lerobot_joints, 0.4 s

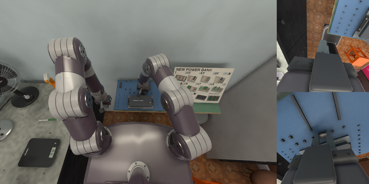R joints -24 62 9 89 -20 14 54, 483 -24 913, 14 -3 -99, -19 -98 0, 25. L joints 12 30 26 125 -5 -2 -6, 315 241 985, 0 0 -100, 1 -100 0, 0. Torso joints 863. Base. Camera 10 3 1722, 50 1 -86, 3 -100 0
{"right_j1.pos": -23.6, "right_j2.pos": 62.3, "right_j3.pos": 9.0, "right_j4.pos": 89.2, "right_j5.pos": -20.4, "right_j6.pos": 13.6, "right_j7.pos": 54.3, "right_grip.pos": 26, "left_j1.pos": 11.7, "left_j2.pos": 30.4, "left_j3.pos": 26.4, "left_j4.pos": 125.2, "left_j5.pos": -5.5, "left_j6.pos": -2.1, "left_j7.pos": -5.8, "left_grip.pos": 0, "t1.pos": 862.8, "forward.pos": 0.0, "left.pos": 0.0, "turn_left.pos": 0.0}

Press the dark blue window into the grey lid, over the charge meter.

{"right_j1.pos": -21.5, "right_j2.pos": 54.8, "right_j3.pos": 7.1, "right_j4.pos": 101.0, "right_j5.pos": -8.8, "right_j6.pos": 9.3, "right_j7.pos": 18.6, "right_grip.pos": 16, "left_j1.pos": 11.7, "left_j2.pos": 30.5, "left_j3.pos": 26.4, "left_j4.pos": 125.2, "left_j5.pos": -5.5, "left_j6.pos": -2.1, "left_j7.pos": -5.8, "left_grip.pos": 0, "t1.pos": 862.8, "forward.pos": 0.1, "left.pos": -0.2, "turn_left.pos": 0.0}
